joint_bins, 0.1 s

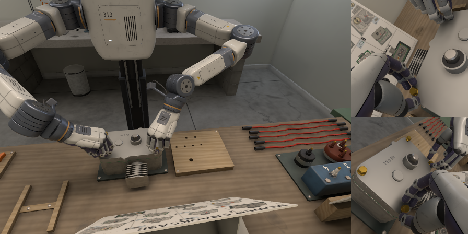R joints 79 34 -93 77 121 -60 -72, 562 -87 119, 0 5 -100, -19 98 5, 17, tips 15 31 124, 24 63 125, 6 63 125, -10 40 66, -21 39 60. L joints 80 45 -98 105 57 -42 34, 560 104 120, 3 -3 -100, -77 63 -4, 17, tips 15 -31 125, 24 -63 125, 7 -63 125, -10 -40 66, -21 -39 60. Torso joints 783. Base. Camera 991 80 604, -76 14 -63, 16 99 3

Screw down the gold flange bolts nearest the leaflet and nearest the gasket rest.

128 115 131 108 128 100 96 45 128 128 128 128 128 128 128 128 128 128 128 128 128 128 128 121 121 135 133 106 97 170 46 128 128 128 128 128 128 128 128 128 128 128 128 128 128 128 128 128 128 128
